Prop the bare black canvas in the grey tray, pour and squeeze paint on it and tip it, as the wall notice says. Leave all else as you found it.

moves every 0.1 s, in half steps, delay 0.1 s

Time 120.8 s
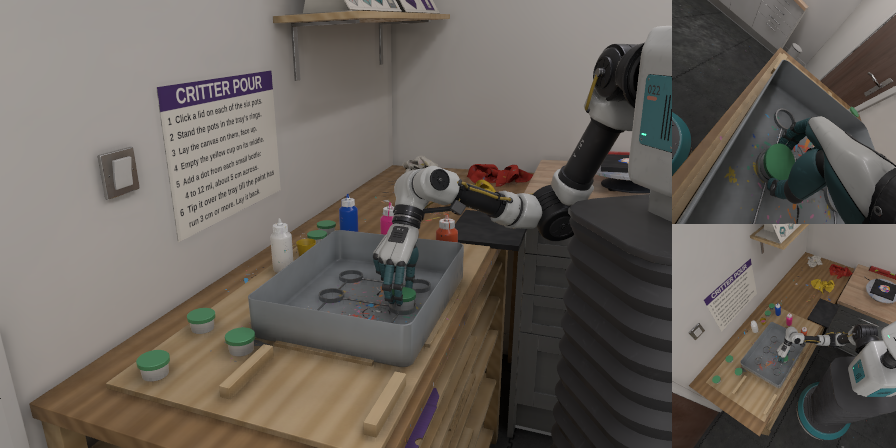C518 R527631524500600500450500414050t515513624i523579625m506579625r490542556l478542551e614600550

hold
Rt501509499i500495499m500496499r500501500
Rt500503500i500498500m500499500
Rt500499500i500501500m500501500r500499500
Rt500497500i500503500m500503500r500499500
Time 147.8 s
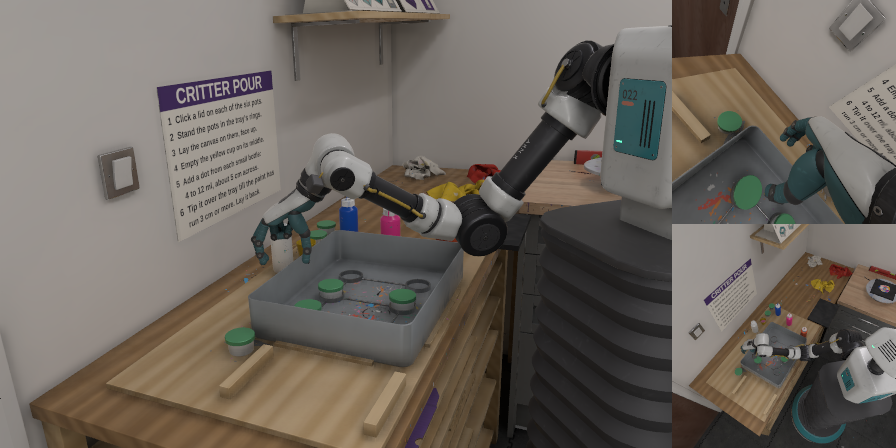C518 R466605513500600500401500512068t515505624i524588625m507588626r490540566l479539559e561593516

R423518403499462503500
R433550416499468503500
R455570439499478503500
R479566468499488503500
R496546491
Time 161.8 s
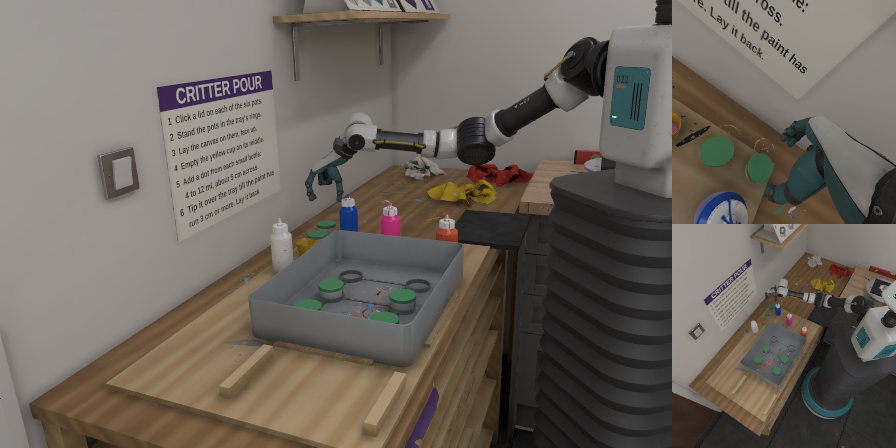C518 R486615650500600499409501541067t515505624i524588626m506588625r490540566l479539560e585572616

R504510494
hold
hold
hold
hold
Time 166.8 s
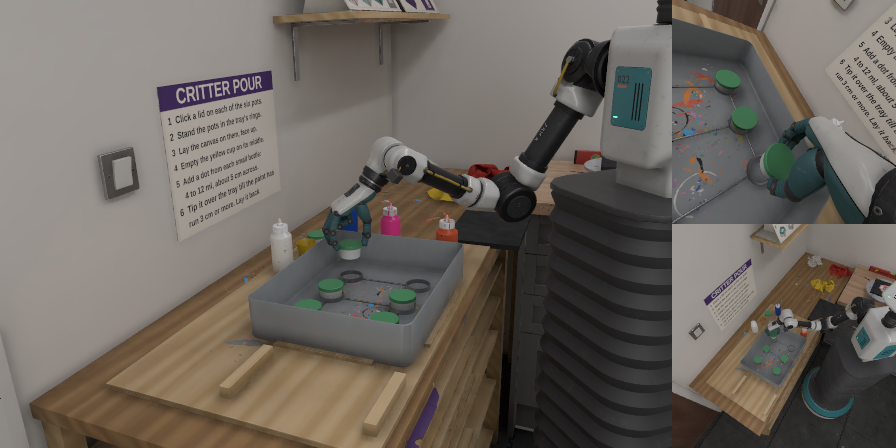C518 R501618566501600500402500480051t515514625i524580625m506580625r490542556l478541551e598599581

R503540501
R503552503
R503544501
R502532499
R502522499
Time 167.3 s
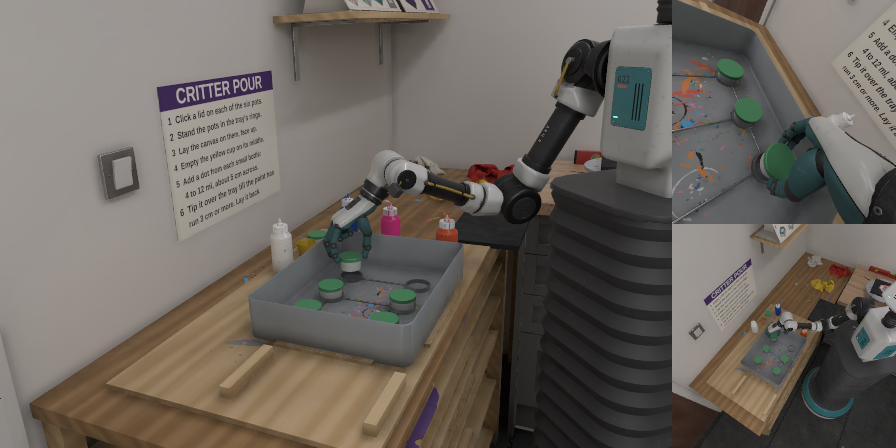C518 R501628566500600500402500480051t515514625i524580625m506580625r490542556l478541551e601600580

R502516499
R504514498
hold
R501500497
hold
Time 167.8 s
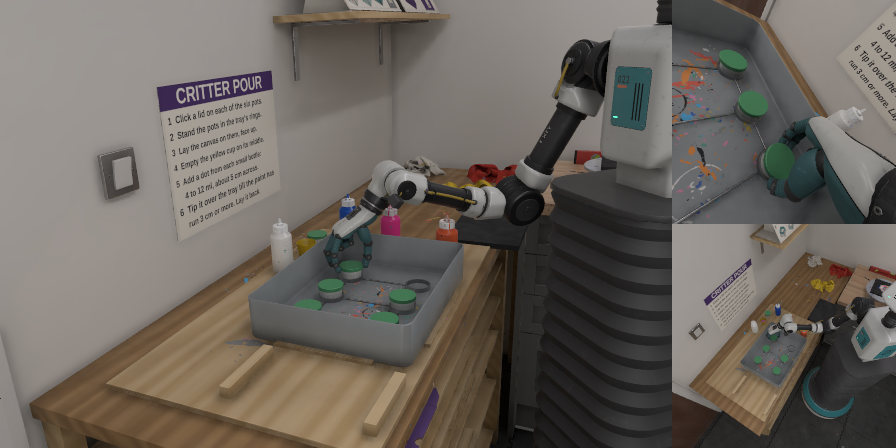C518 R501632566500600500402500480051t515514625i524580625m506580625r490542556l478541551e602601580

hold
hold
Rt500506499i500498500m500497499
Rt500501500i500499500m500499500
Rt500498500i500502500m500502500
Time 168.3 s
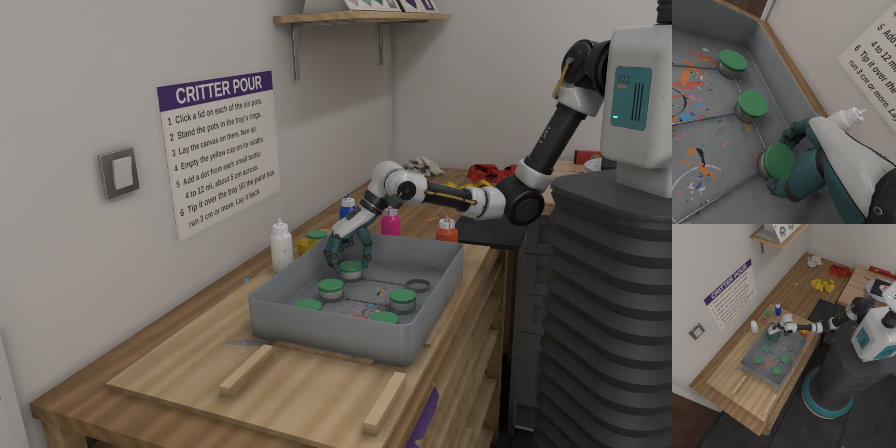C518 R501632566500600500402500480051t515514624i524580625m506580625r490542556l478541551e602601580

Rt500496500i500504500m500504500
Rt500496500i500505500m500505500
Rt500496500
Rr500498503l501498503
Rt500499500r500498506l500498505
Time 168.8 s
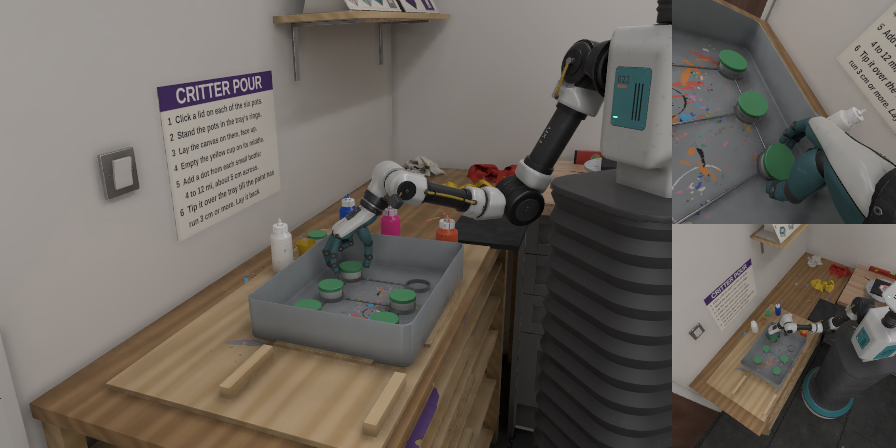C518 R501632566500600500402500480061t515509624i524585625m506585626r490542556l478541551e602601580

R502488499r500499505l500499504
R502470499r500500503l500499502
R502458499r500500502l500500502
R502458499r500500502
R499456507500502500500t500497500i500503500m500503500r500500502
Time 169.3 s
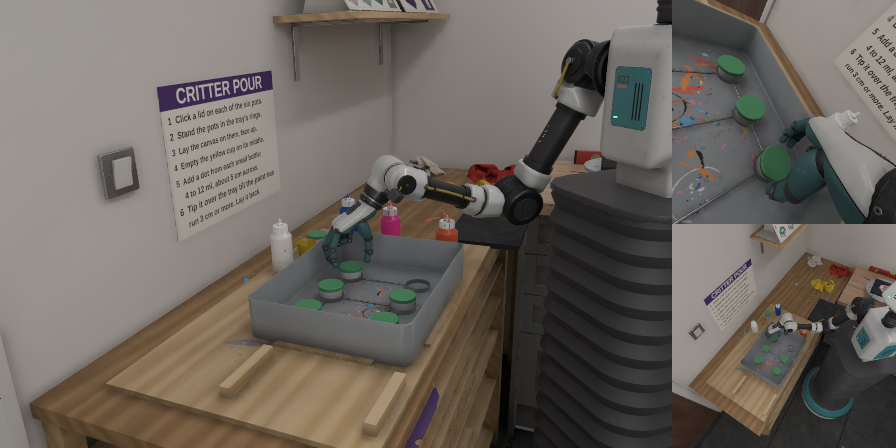C518 R501627566500600500402500480062t515508624i524585625m506585626r490540562l478539556e601600580

R493444523500508500500r500500502l501500502
R485430544500516500500r500500502
R478416567500526500500r500500502
R471420586500538500500l500500502
R466436599500550500500l500500501
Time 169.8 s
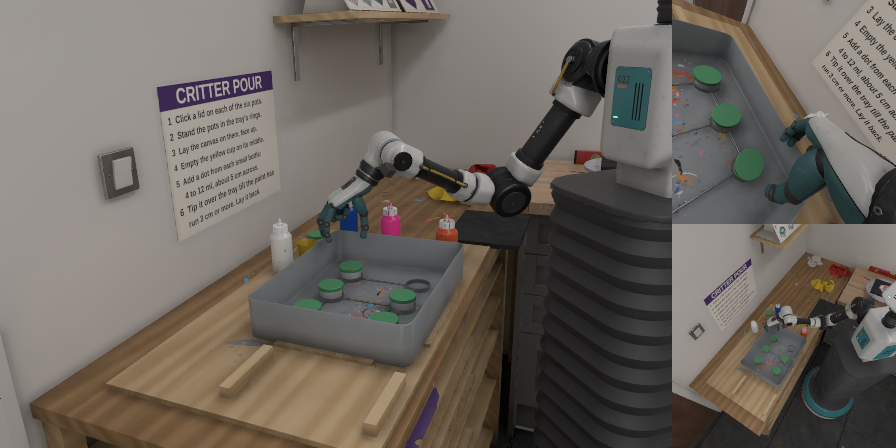C518 R497611577500600500400500494068t515505625i524588625m506588626r490540565l479539558e593594590

R463464607502558499500
R463488612502562499500
R462512614500558500500
R462530614501548502500
R464544613503538501500
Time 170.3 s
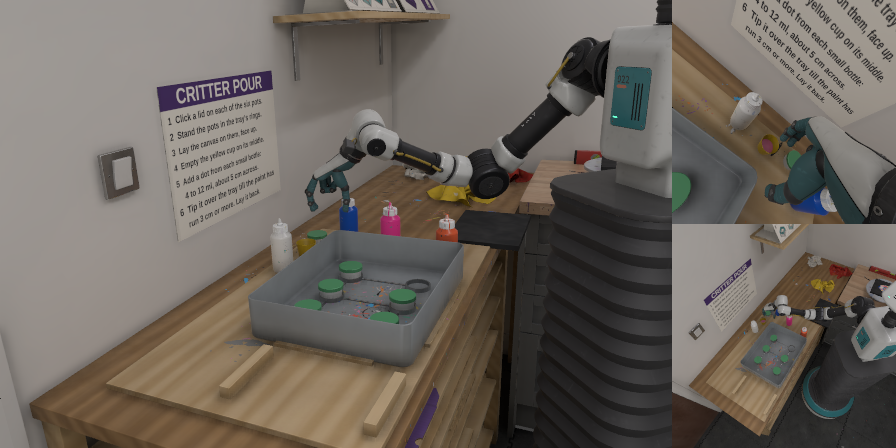C518 R487607605500600499409501541068t515505624i524588625m506588626r490540566l479539559e585585597

R467552605503528501500
R473550589503520501500
R481538564501512502500
R489524538501506502500
R496508515
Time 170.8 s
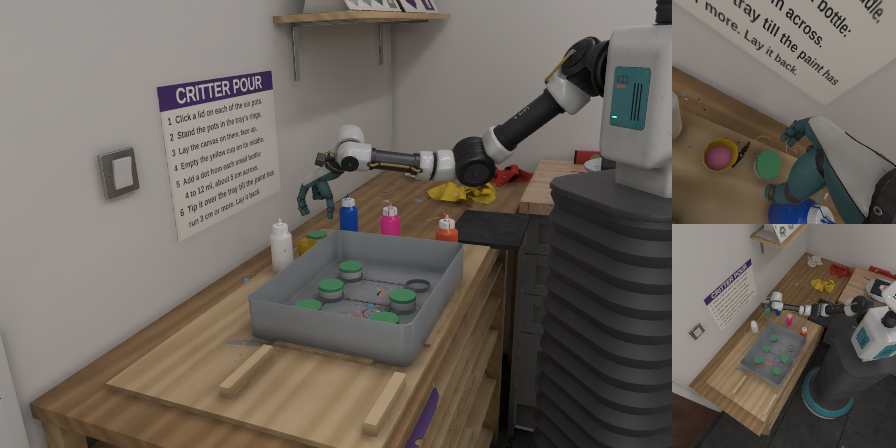C518 R480618626500600499419501558068t515505624i524588625m506588626r490540566l479539559e579580598

hold
R504496498502500499500
hold
hold
R504518498
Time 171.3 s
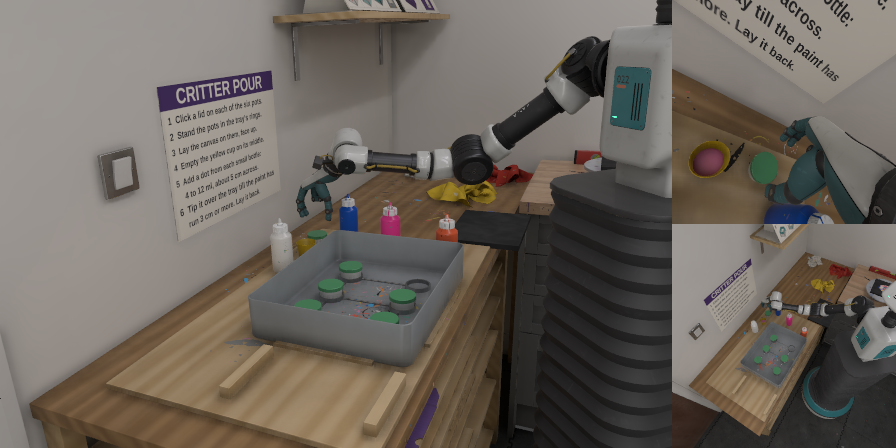C518 R479619629500600500419500559068t515505624i524588625m506588626r490540566l479539559e578579598

R504540498
R505552497
R503548497
R504538498
R504526498t500505500i500494500m500494500
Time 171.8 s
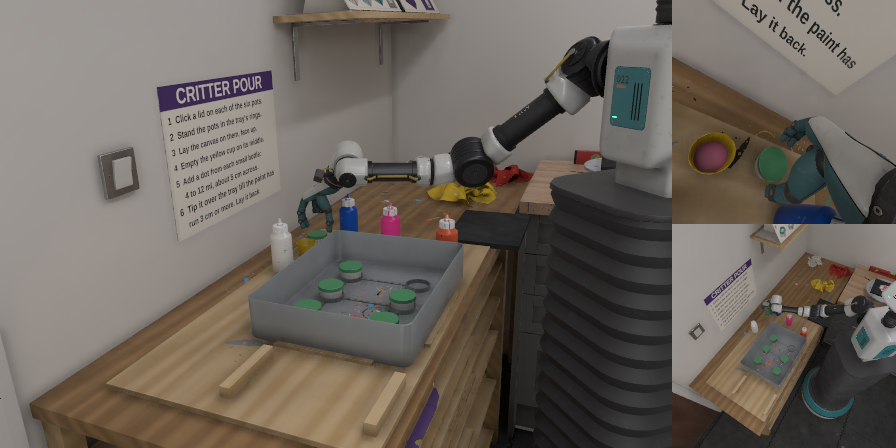C518 R479630629501600500419500559068t515505624i524588625m506588626r490540566l479539559e578580595

R504510498t500512500i500488500m500488500
Ri500488500m500488500
Rt500511500i500494500m500495500
Rt501500500i500499500
Rt501504500i499498500m500498499r500500499l500500499
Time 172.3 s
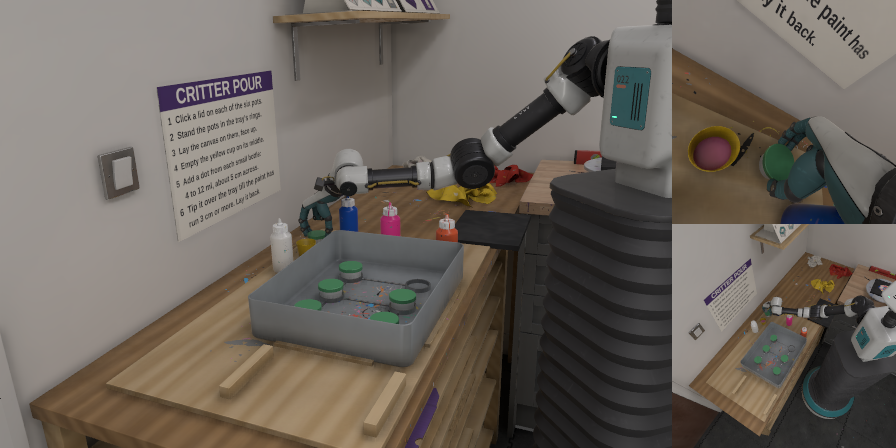C518 R480633629500600500419500559051t515512625i524579626m506579626r490540566l479539559e578581594

Rt501509499i499495499m500495498r500500497l500500497
Rt501512498i499494499m500494498l501500497
R503492497m500495499r500500497
R507470490500498500500t500512498i500493499m500494499r500500497l501501498
R514446483500492500500t500512499l500500498
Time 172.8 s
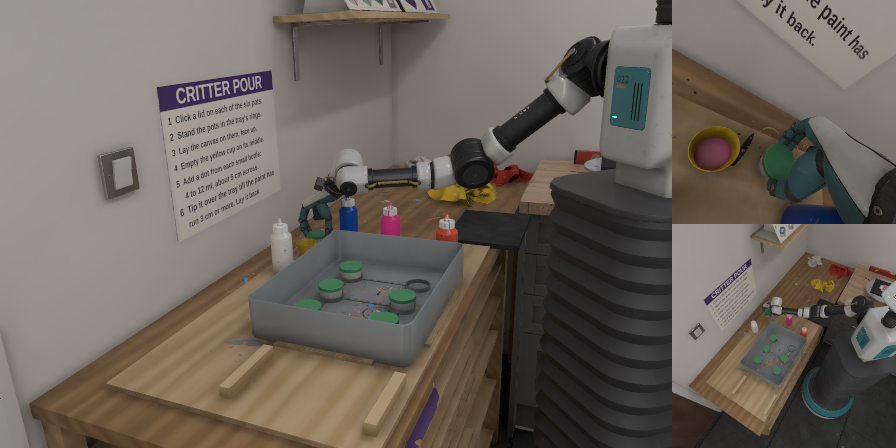C518 R480632628500600500419500559050t515513624i524579625m506578625r490540563l479539556e579581595

R530436464501482502500r500500497l500500498
R547438443500472500500i499494500r500500497l500500498
R558438425500466500500
R564430414500460500500r500501497l500501498
R570428404499454498500
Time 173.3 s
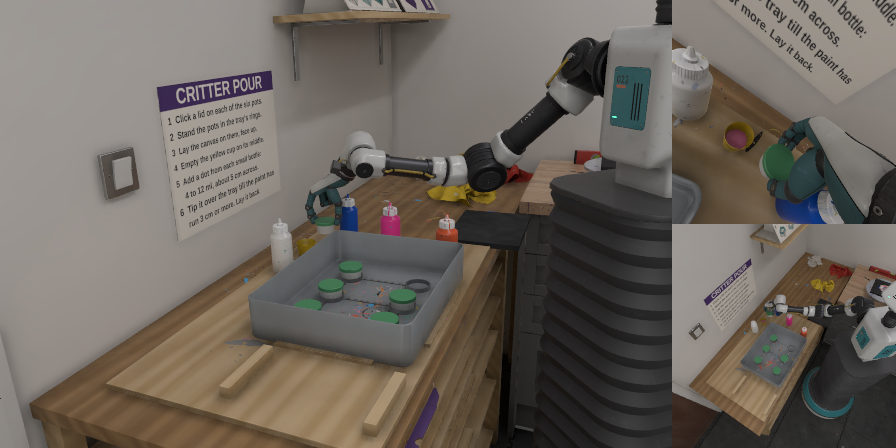C518 R487619618500600501411499545050t515513624i524579625m506578625r491540559l479540553e589586602

R574432398499448498500
R575442395497440499500r499501499l500501499
R574456398497436499500
R573470400499432498500
R569484407499430498500m500495499r500502499
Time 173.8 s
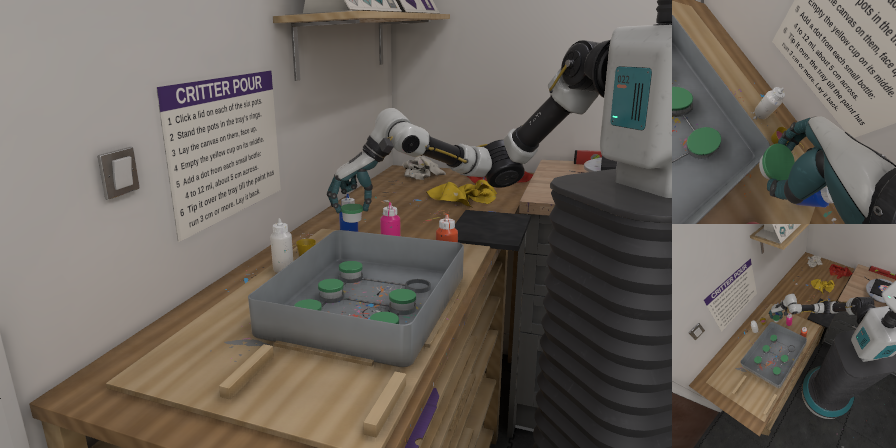C518 R505604594499600501400499500050t515513624i524579626m506578625r490542557l478541552e602586614

R564494409499428498500
R561498413499430498500
R561504408497430499500
R566514404497432499500
R568532403499438498500
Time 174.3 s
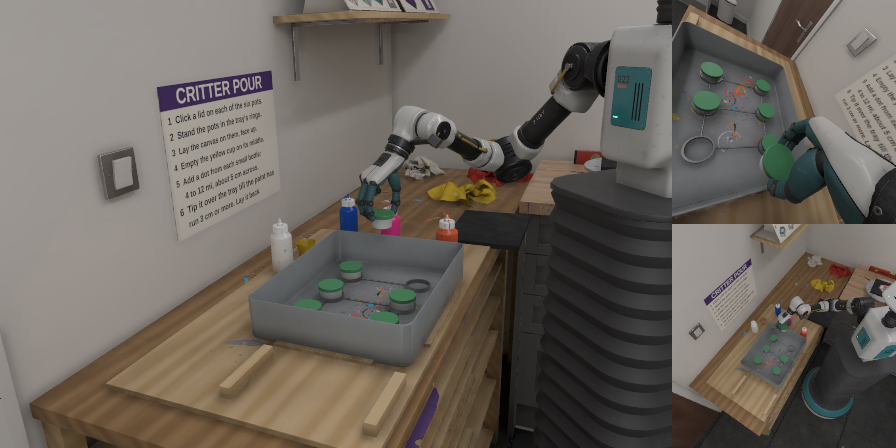C518 R524604569500600501421500438050t515513624i524579626m506578625r490543556l478541551e608587616

R566552404499448498500
R556562417499460498500
R542556437500474500500
R526538462500488500500
hold
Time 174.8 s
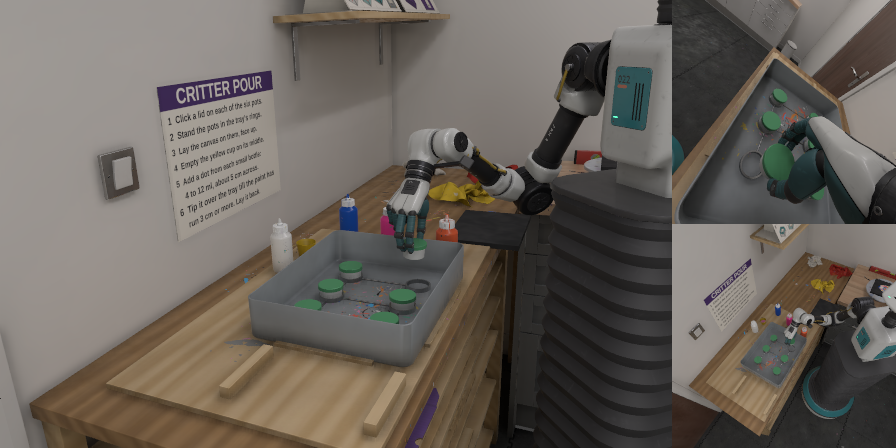C518 R537615551500600501448500415050t515513624i524579626m506578625r490543556l478541551e615601595

R503502497
hold
hold
R501498497500498500500
hold
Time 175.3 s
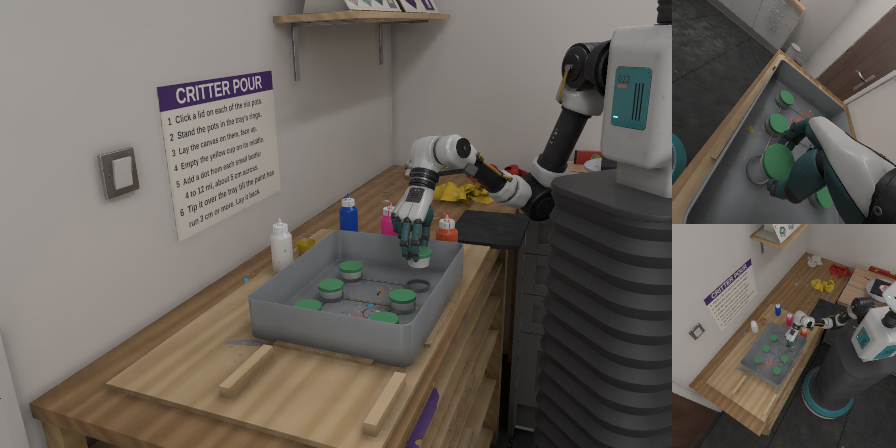C518 R538618549500600500449500414050t515513624i524579626m506578625r490543556l478541551e617603592

R501508497500500500500
R498528496
R498544496
R498548496
R501540497
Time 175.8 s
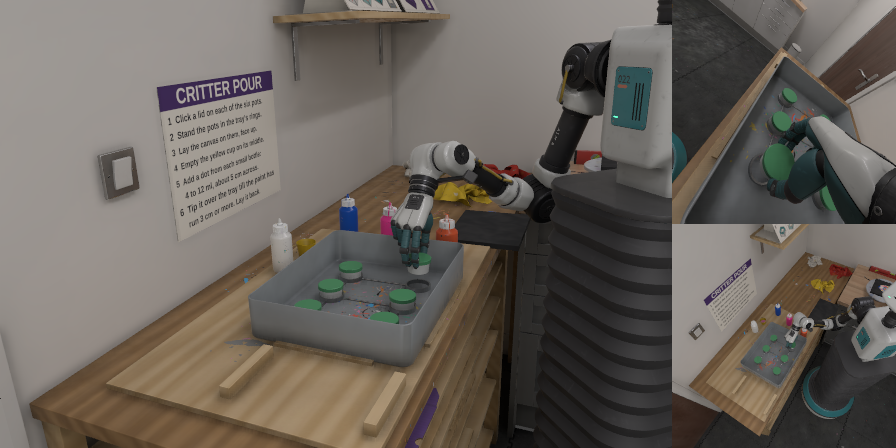C518 R538623549500600500449500414050t515513624i524579626m506578625r490543556l478541551e619604590

R501530497
R501520497
R500516500
R500512500
hold
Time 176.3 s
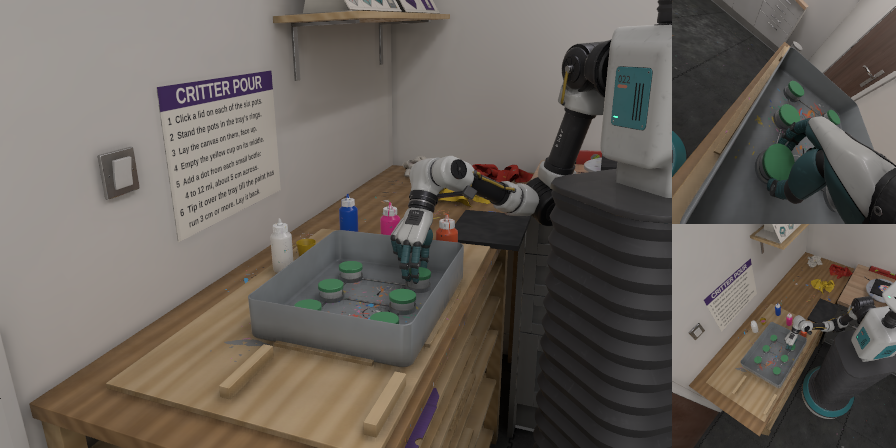C518 R538631549500600500449500414050t515513624i524579626m506578625r490543556l478541551e622605588

hold
hold
hold
hold
R498498496
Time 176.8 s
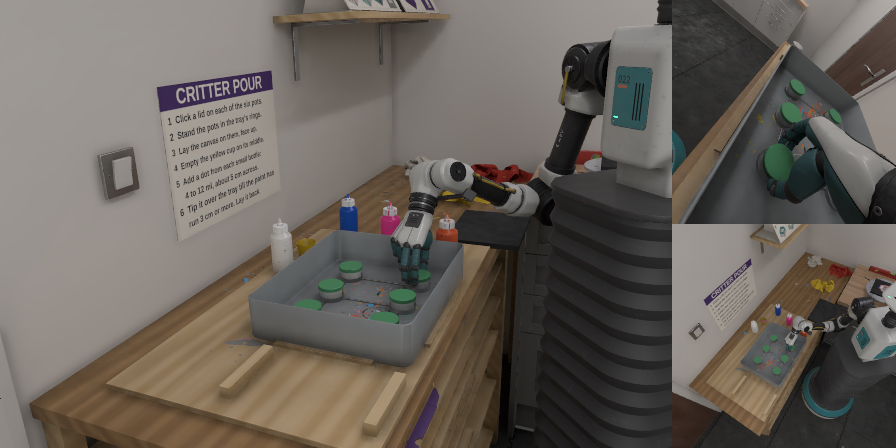C518 R538632549500600500449500414050t515513624i524579626m506578625r490543556l478541551e622605588

hold
hold
hold
Rt500507500i500496500m500497500
Rt500501500i500499500m500499500
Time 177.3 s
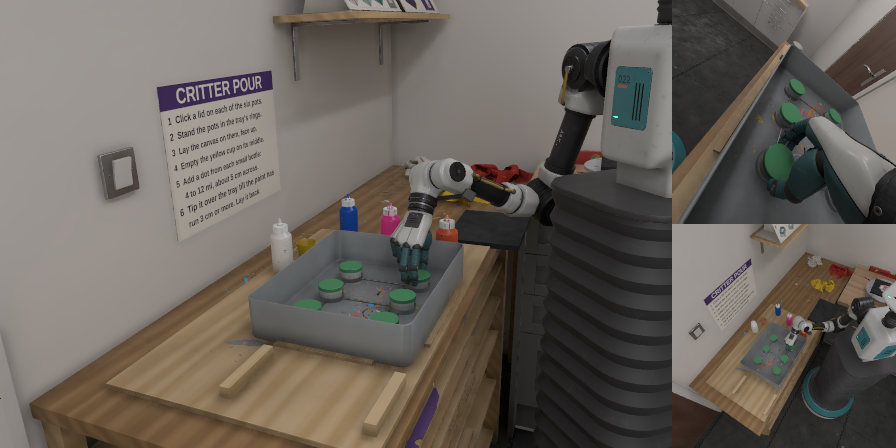C518 R538632549500600500449500414050t515513624i524579626m506578625r490543556l478541551e622605588

Rt500498500i500502500m500502500
Rt500496500i500504500m500504500
Rt500495500i500507500m500507500r500499502l500499502
Rt500496500r500498504
Rt500499500i500503500r500496505l501498505
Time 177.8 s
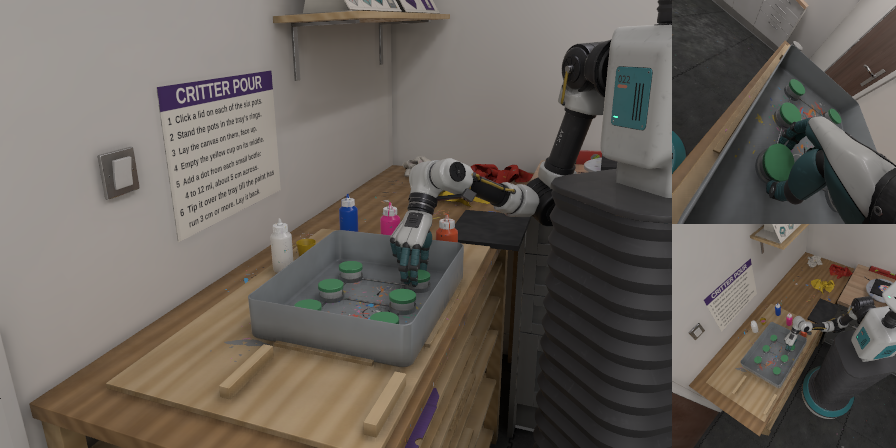C518 R538632549500600500449500414058t515509624i524583626m506582625r490543556l478541552e622605588

Rr500498506l500499503
R502490499r500500504
R502474499r500501503l500500502
R501460497r500500502
R499458498r500500502
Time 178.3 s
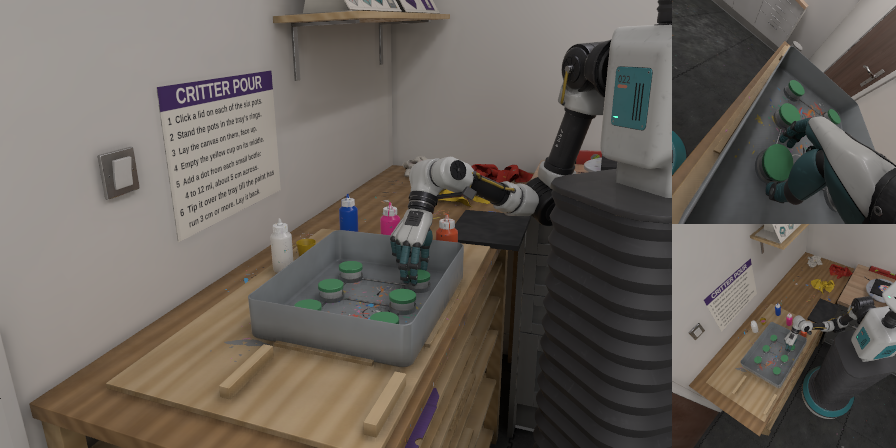C518 R538629549500600500449500414063t515508624i524586626m506585625r490541564l478539557e621604589

R490458498495502504500t500511500i500491500m500489500r500500502l501500503
R474454501488508512500t500512500i500489500m500488500
R453444502479516521500t500511500i500489500m500489500
R434430504469522528500t500503500
R423420505462526533500t500503500
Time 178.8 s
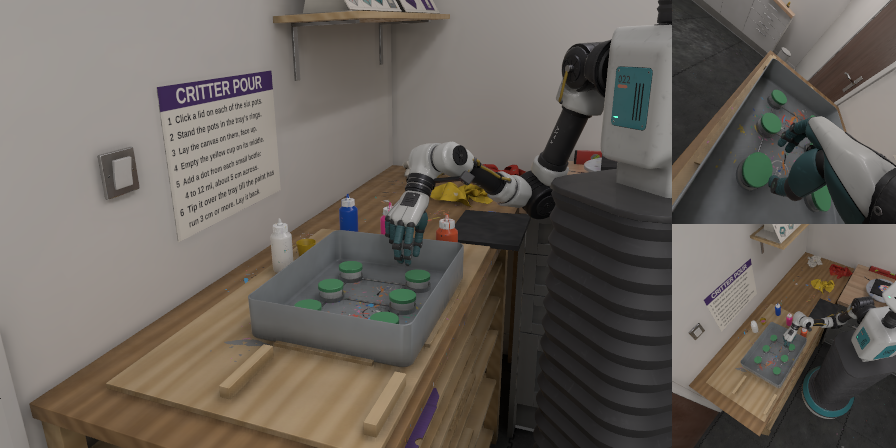C518 R531617549490599490444486419040t515519624i524575626m506574625r490541566l479539560e617600599

R421418505463526535500i499497499m500498499l500500499
R429428504467524533500i500499500m501500500l500499500
R445444501474518525500
R466464498483512516500m500501500
R484482499
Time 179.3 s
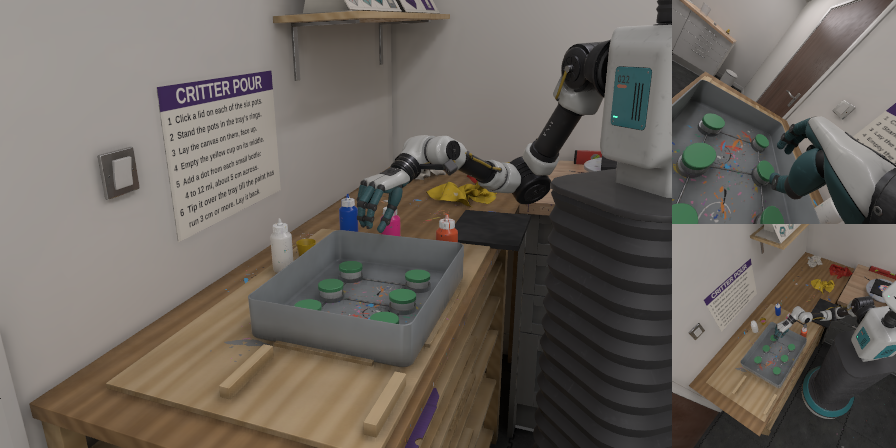C518 R513601549464588469438453438036t515521624i524572626m507572625r490541566l479539560e615596607

hold
Rl500501500
hold
hold
R501496497t500497501i500504501m500502501r500500501
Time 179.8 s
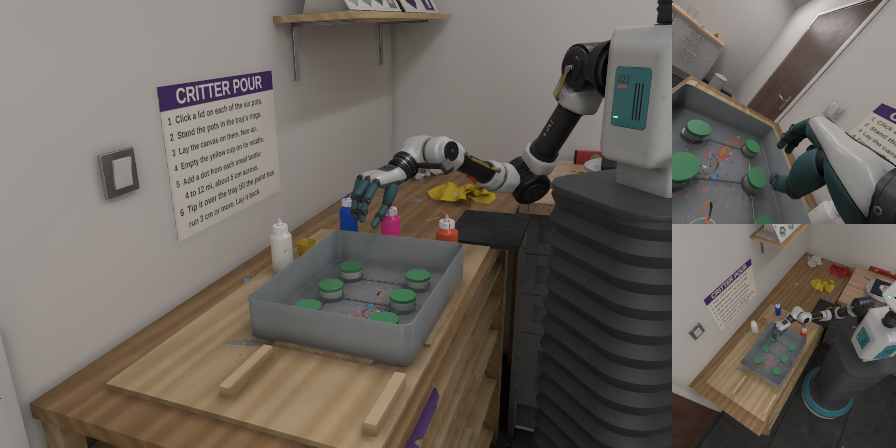C518 R511599550460586467438449441036t515521624i524573626m506573625r490541566l479539560e615596607

Rt500488502i499513502m500509502r500498510l501499503
Rt500477501i498525500m499519502r498507536l501499522
R501498497t501474499i497527498m498525500r496541554l498520545
Rt501481498i498517498m498519500r495563544l491553543
Rt500487497i499508498m499514499r498552521l492564521
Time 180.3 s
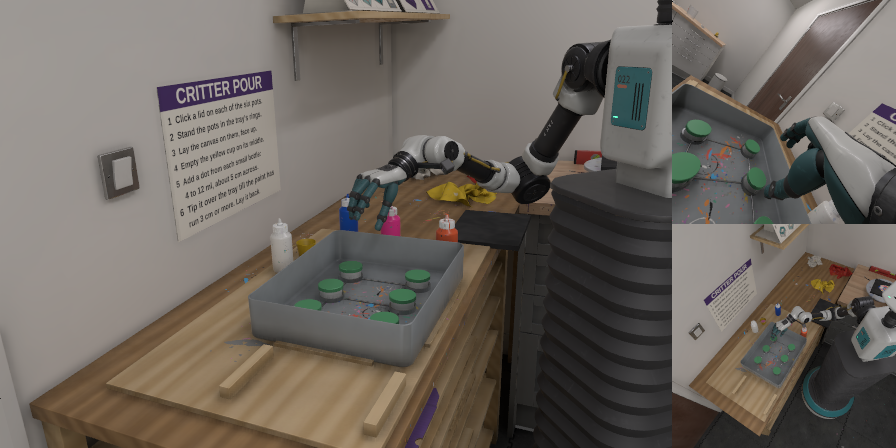C518 R511599549460586468438449441077t515500626i522596627m505590627r489546602l480538583e615596607

Rt500494498i500504499m499509499r502528502l496543501
Rr502512498l500520493
Rm500503499r501509499l500507496
B499501496
B497502488
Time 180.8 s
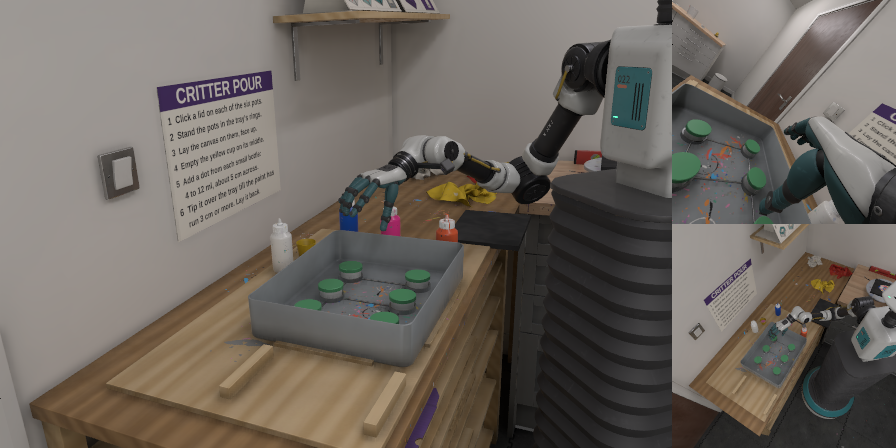C518 R511599549460586468438449441096t515488623i522605625m504606626r488604622l472601604e615596607

B494503479
B491504469
B488505461
B486507452
B484508445
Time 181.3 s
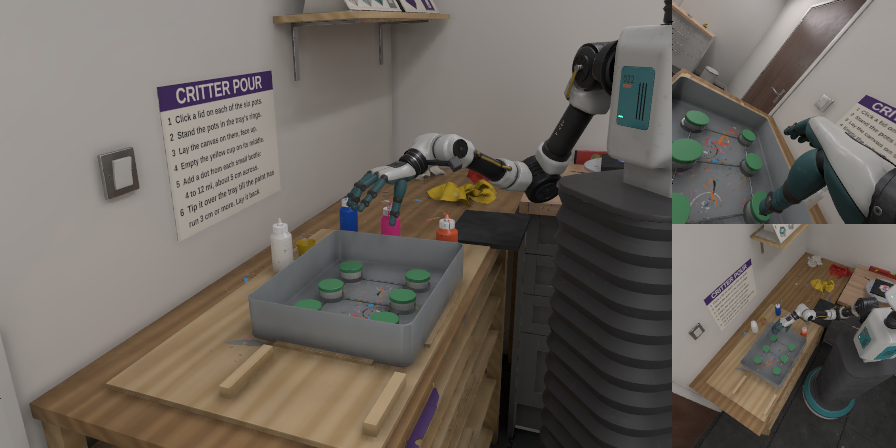C518 R519599563457586472432449448096t515488623i522605625m504606625r487607622l472601604e632596609

B483509439
B481510434
B480512427
B478512423
B478512421
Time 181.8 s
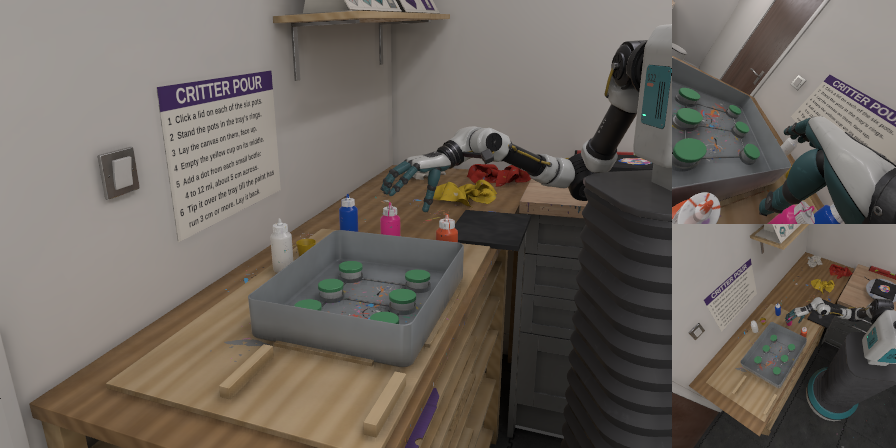C518 R541599588452586482422449464096t515488623i522605625m504606625r487607622l472601604e657596608

B477513419
B477513418
B477513418
B478513419
B478512422
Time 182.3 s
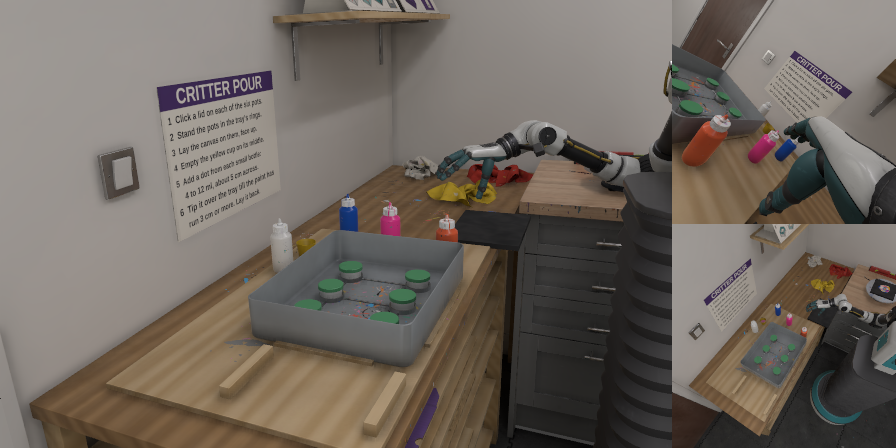C518 R579599613449586497415449489096t515488623i522605625m504606625r487607622l472601604e696596597

B479511425
B480511430
B482510434
B484509441
B485508448
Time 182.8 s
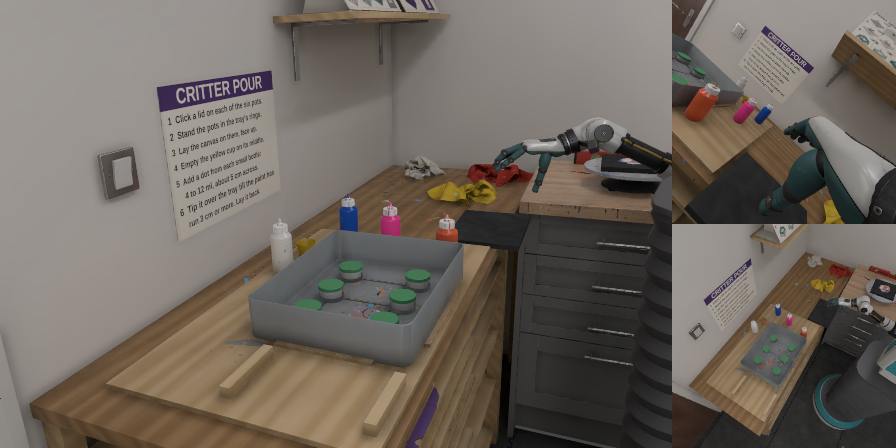C518 R618598625450586511415449513096t515488623i522605625m504606625r487607622l472601604e726596578

B487506457
B490505464
B493504473
B495503482
B497501491
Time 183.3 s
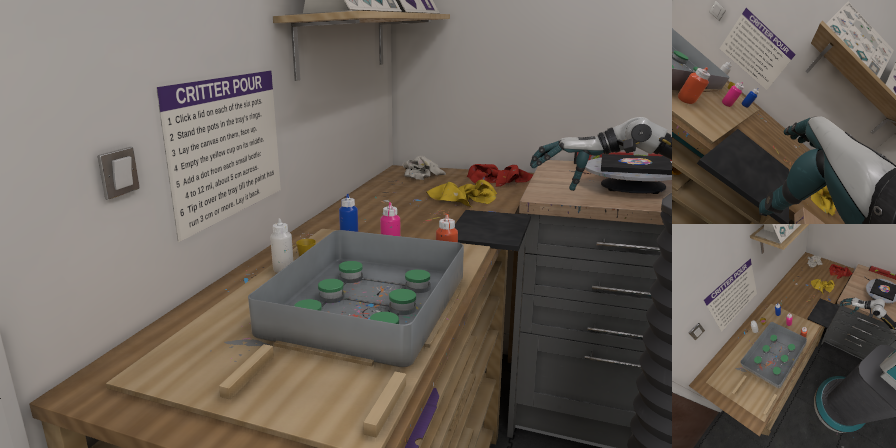C518 R641598626452586519418448526096t515488623i522605625m504606625r487607622l472602604e741596564

hold
hold
hold
hold
hold
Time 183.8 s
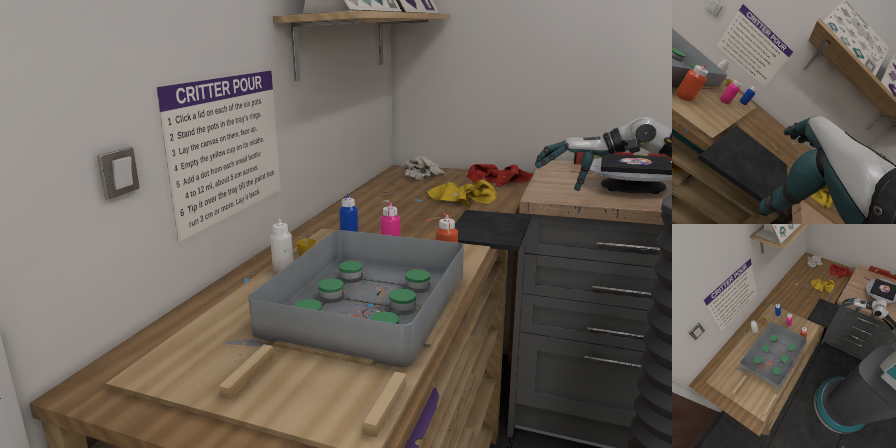C518 R643599627453586520419449527096t515488623i522605625m504606625r487607622l472602604e742596562

hold
hold
hold
hold
R492520506502502504500t500512502i499493501m500493500r500493500l500493503
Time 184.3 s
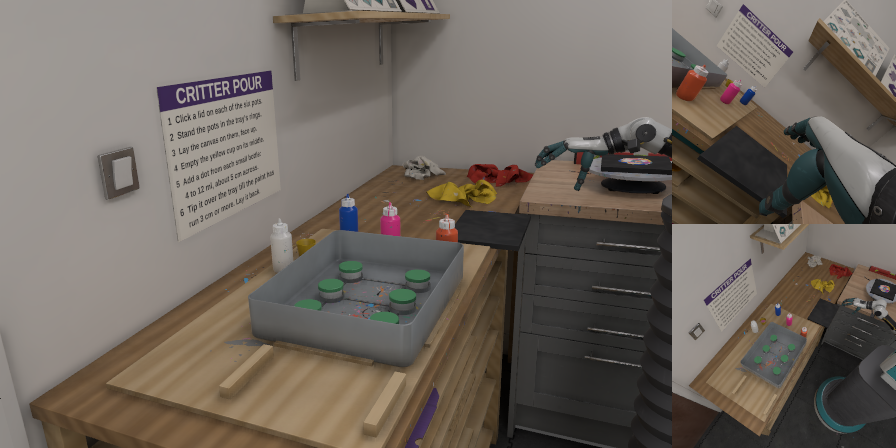C518 R643599627453586520419449527096t515488623i522605625m504606625r487607622l472602604e742596562

R485544511502504510500t500517502i499488501m500488500r500488500l500489505
R476572520503508516500t500516501i500489500m500488500l500489505
R471586524505508520500t500511500m500488500r500489500l500487502
R470592525507510521500t500510500i500493499m500488500r500489500l500488500
R473586523507510521500t500513500i500489500m500488500r500489500l500490500
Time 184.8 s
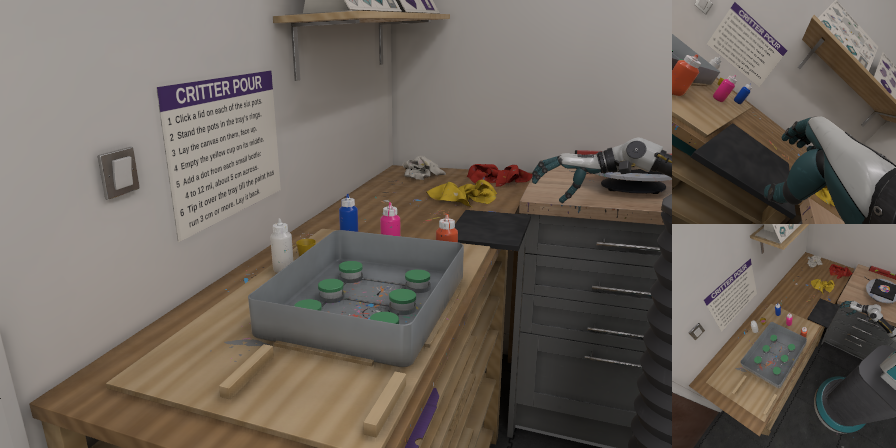C518 R638611631445580524425440529072t515505625i521592626m504593625r488594622l472588610e736600555

R480566518505508515500t500512500i500488500m500488500r500489500l500498499
R486544513502504510500t500509500i500489500m500488500r500489500l500497500
R492520506503502505500t500502500i500495500m500495500r500490500l500497500
Rt500502500i500495500m500495500r500495500
Ri500499500m500499500r500497500
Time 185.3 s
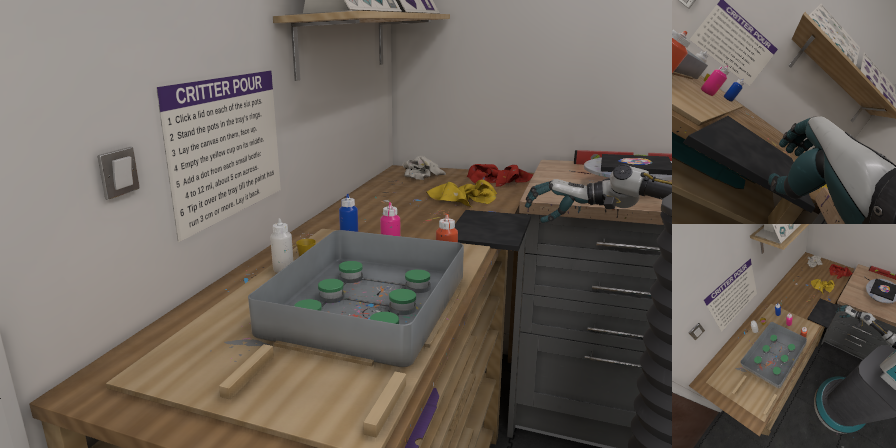C518 R634627635437572530435431531041t515519625i521577626m504575625r488577622l473577609e730603553

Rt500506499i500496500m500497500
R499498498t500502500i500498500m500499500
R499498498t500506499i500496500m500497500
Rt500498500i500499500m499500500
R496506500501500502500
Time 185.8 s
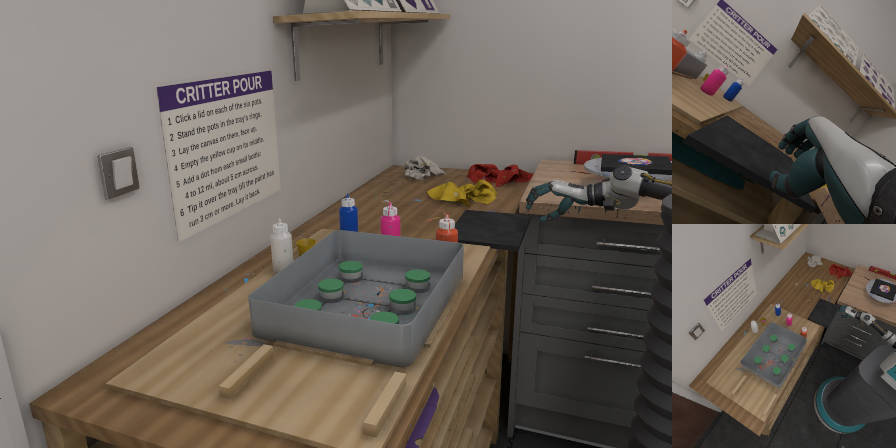C518 R634627635437572530435430530035t515523624i521573625m504573625r488574622l472576609e730603553

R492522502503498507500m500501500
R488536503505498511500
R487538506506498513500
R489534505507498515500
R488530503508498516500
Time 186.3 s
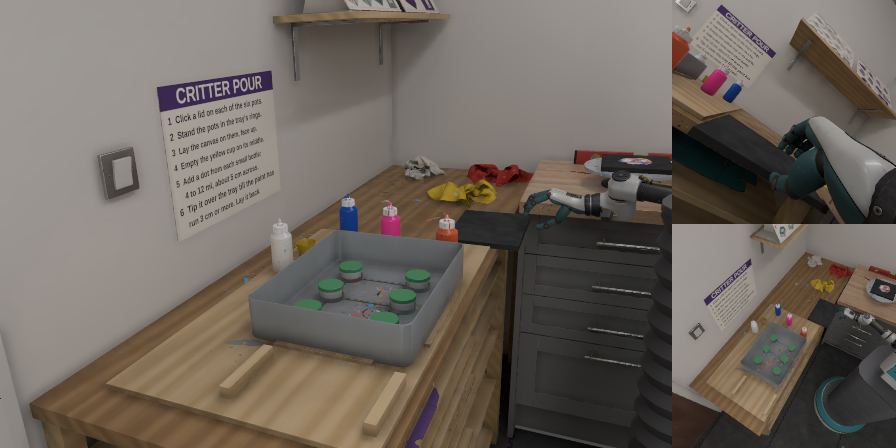C518 R631633636432567531439426528036t515521624i521573626m504573626r488574622l472576609e729602556

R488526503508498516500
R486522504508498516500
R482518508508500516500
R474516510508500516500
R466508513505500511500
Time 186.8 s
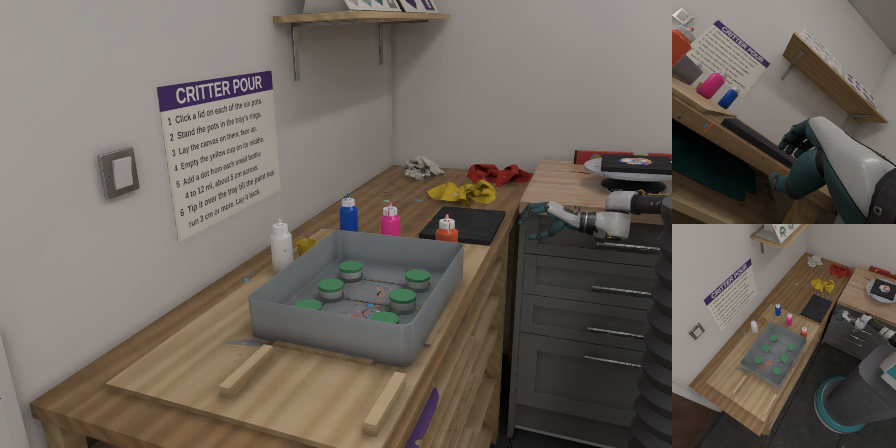C518 R628640638424555534450416523036t515521624i521573626m504573626r488574622l472576609e723599564

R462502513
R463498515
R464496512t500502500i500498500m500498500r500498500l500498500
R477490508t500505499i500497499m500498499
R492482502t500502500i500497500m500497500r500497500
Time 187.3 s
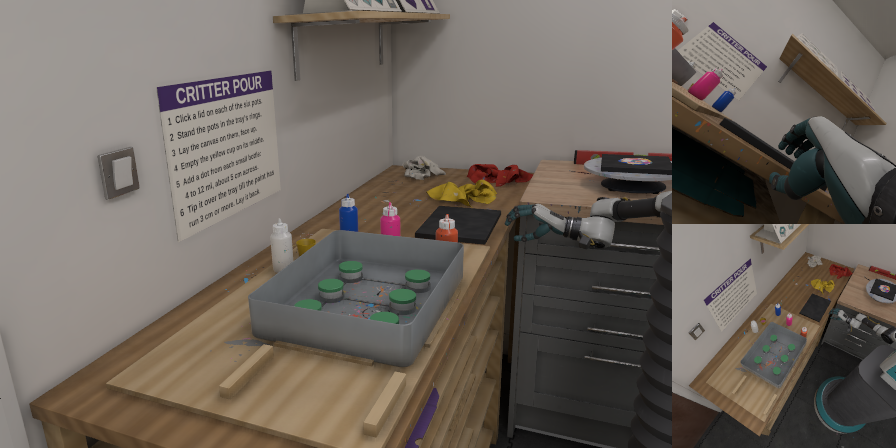C518 R619642642421550535454414521036t515521624i521572626m504573625r488573622l472575609e710596570

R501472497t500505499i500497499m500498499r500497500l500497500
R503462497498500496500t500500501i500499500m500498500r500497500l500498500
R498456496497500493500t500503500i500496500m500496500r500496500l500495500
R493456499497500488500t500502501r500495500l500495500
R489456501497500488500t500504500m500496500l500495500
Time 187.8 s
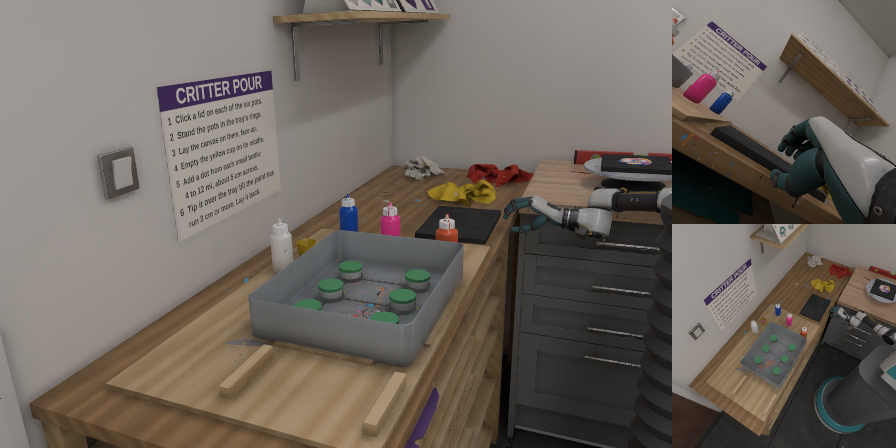C518 R618635643422553534452415522028t515525624i521568625m504569625r488569622l472571609e714598567

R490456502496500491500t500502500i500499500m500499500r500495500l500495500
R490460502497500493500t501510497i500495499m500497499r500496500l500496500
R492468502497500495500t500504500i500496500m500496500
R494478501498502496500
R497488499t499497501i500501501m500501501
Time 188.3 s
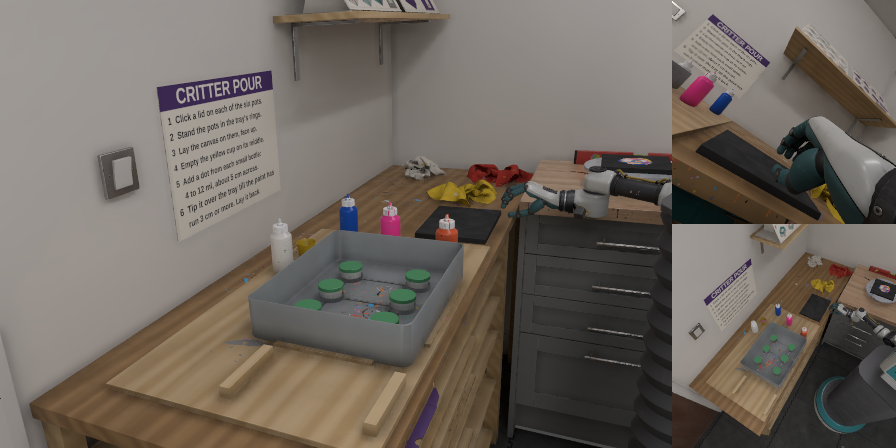C518 R616626644426559532446420524014t516534623i521562625m504564625r488562622l472564609e714600564

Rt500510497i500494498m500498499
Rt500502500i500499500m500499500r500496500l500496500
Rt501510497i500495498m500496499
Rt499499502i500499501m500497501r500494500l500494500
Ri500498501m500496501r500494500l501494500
